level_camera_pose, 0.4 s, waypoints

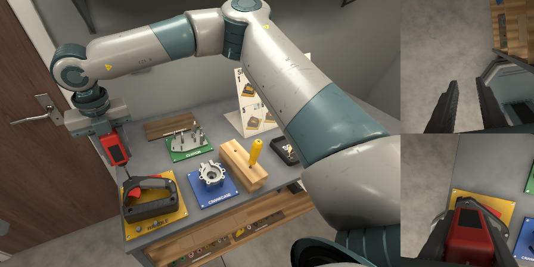R -231 411 333, 0 100 0, 89 0 45, 42. L -454 433 138, 0 100 0, 92 0 39, 29. Base. Head -24 44. Camera 596, 0 70 72, 100 0 0
R442603333500600500589500545042 L387608285500600500592500539029 B500500500 E500500

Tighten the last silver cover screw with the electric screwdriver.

R442604333500600500589500545032 L386608285
